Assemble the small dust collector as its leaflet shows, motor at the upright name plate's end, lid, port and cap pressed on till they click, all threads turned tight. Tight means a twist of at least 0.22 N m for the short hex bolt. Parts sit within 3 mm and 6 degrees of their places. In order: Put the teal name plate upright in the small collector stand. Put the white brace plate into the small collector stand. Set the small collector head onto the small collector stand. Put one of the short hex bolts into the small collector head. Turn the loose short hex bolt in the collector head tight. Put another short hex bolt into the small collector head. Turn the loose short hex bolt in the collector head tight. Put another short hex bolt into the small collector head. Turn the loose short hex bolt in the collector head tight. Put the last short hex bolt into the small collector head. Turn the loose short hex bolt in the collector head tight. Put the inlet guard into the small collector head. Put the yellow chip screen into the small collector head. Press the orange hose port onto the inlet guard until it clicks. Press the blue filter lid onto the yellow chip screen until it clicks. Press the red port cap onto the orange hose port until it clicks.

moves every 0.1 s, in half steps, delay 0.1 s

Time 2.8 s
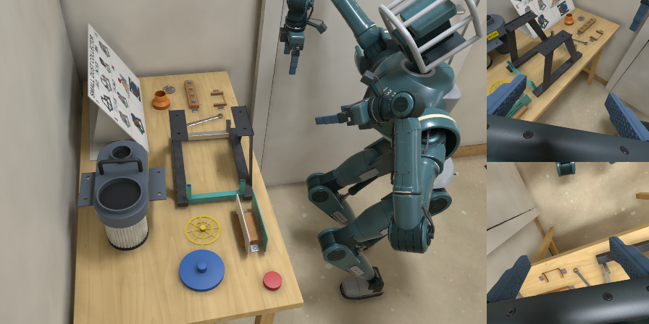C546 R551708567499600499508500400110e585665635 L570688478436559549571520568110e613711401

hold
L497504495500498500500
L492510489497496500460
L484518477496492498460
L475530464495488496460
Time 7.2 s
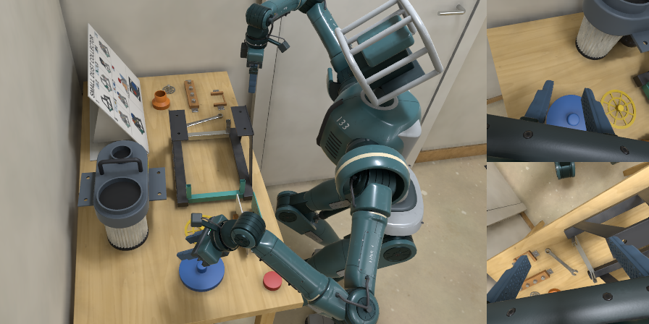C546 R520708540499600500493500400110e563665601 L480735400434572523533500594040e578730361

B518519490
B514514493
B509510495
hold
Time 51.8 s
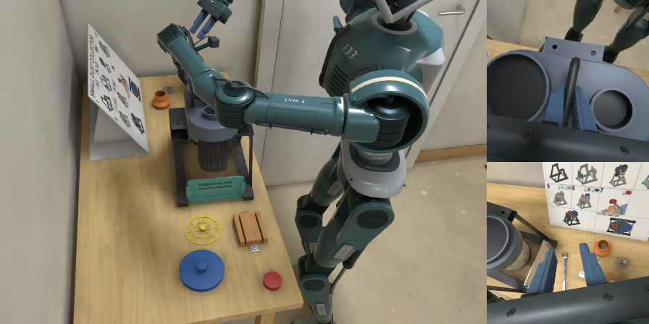C546 R471691575443569455437499578033e576640613 L493699505550586509518500402012e506650435

L502492499
L503492498
L505492497
L505492494
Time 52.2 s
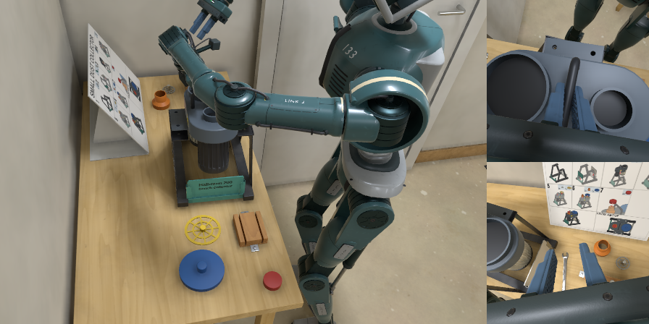C546 R471691575443569455437499578033e576640613 L494700505549587509518500402012e506651435

L505492494
L503494493
L503496493
L499496491
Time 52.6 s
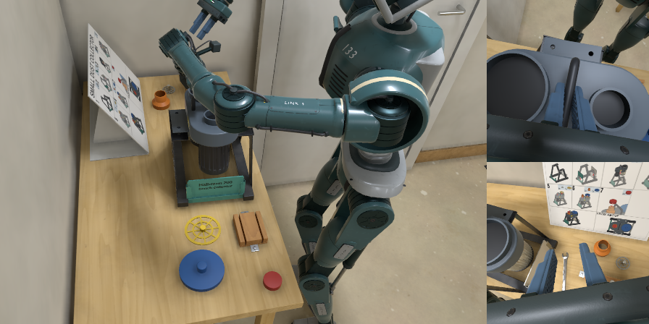C546 R471691575443569455437499578033e576640613 L494701504550586509518500402012e506652434

L500498490
L500500490
L499500491
L499502491497500500500
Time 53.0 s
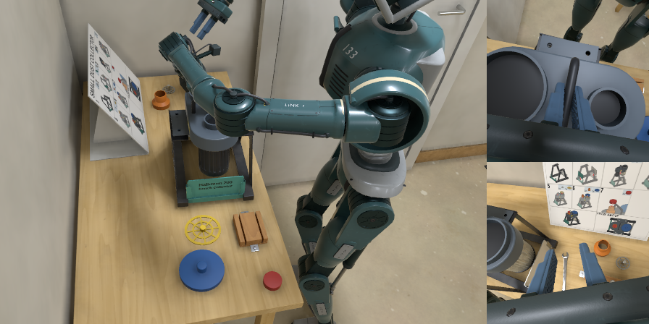C546 R471691575443569455437499578033e576640613 L494703502550586510518500402012e506652432

L500502493
L500502493
L498502497
hold
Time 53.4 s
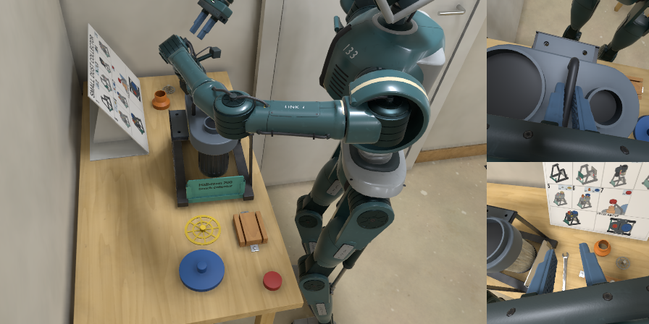C546 R471691575443569455437499578033e576640613 L495704500550586509518500402012e506653430

hold
hold
L496488498500500500500
hold
hold
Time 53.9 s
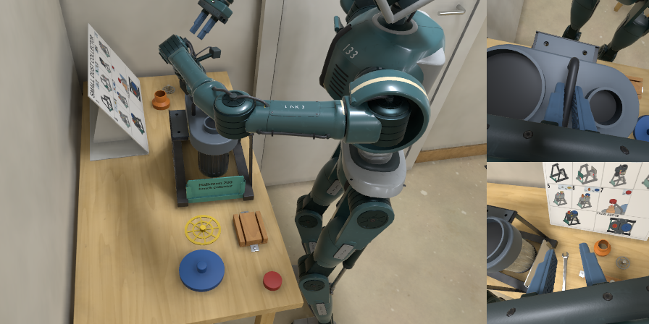C546 R471691575443569455437499578033e576640613 L495704500550586509518500402012e506653430

hold
L499486498500500500500
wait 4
L499486498
hold
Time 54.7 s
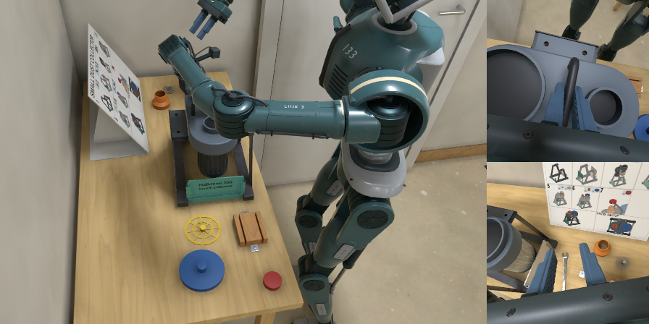C546 R471691575443569455437499578033e576640613 L494704500550586508517500402012e506653431

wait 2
L503502500500500500520
L504510499
L503516498498498501500
L502514499
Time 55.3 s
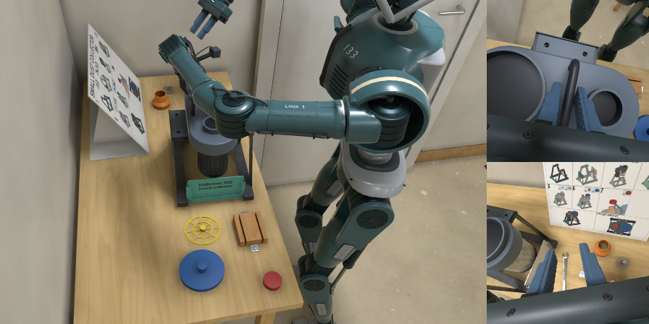C546 R471691575443569455437499578033e576640613 L495704500550586509517500402025e506653431

hold
L502504499
hold
L499498498
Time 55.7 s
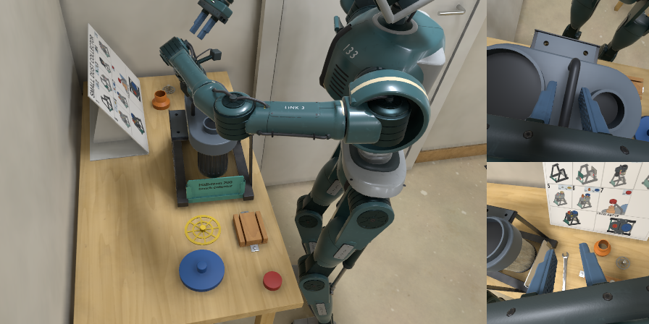C546 R471691575443569455437499578033e576640613 L495705500550586509518499402032e506654430

L499494498
L500490500
L501490502
hold
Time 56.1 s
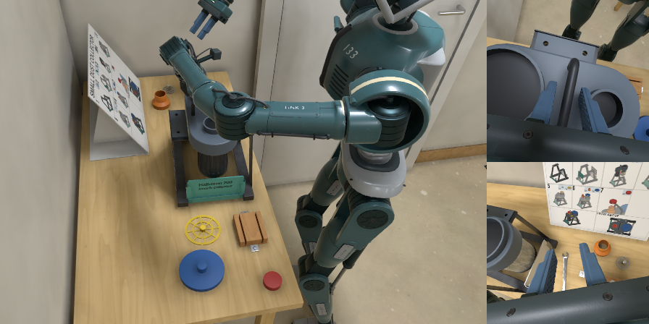C546 R471691575443569455437499578033e576640613 L495704500550586509518499402032e506653430

hold
hold
L499494498
L496488498
L492478499
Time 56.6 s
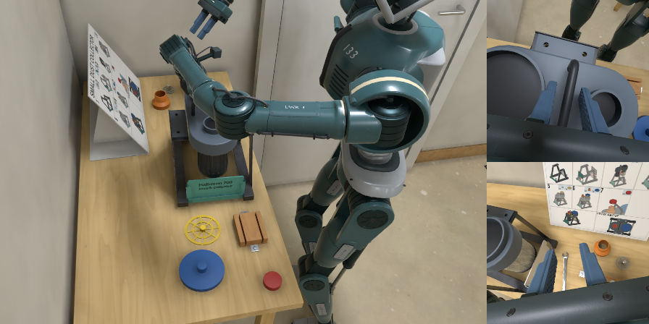C546 R471691575443569455437499578033e576640613 L495703500550586509518499402032e506653430

L490468500
L487462499500498500500
L484460494500494497500
L479464490500486497500
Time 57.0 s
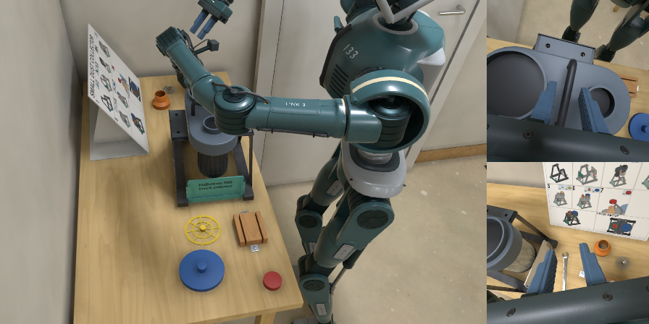C546 R471691575443569455437499578033e576640613 L493697500550586509519499402032e506649431

L475470488500478497513
L473478485500472497500
L472486481502468496500
L471492479502466496500
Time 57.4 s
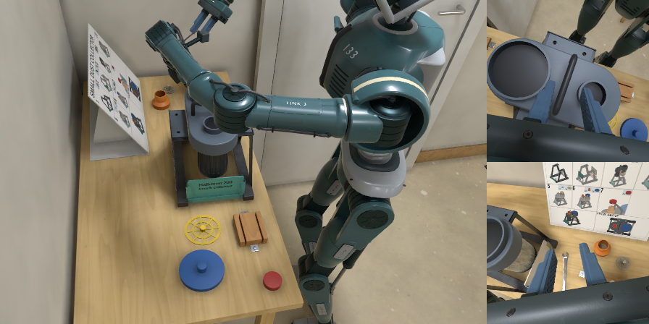C546 R471691575443569455437499578033e576640613 L487690497550585517533499406041e505647428

L472496478502466496500
L474500477502466496500
L473504475502466496500
L473508475504468495500
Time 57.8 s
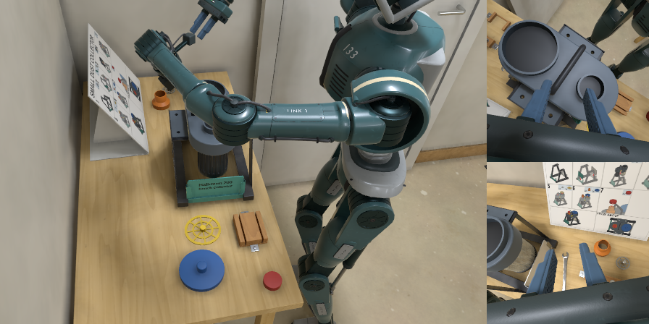C546 R471691575443569455437499578033e576640613 L481689492546583531557499418045e506648419

L476510476505468497500
L477514474503468498500
L477514474503468498500
L477516474503466498500
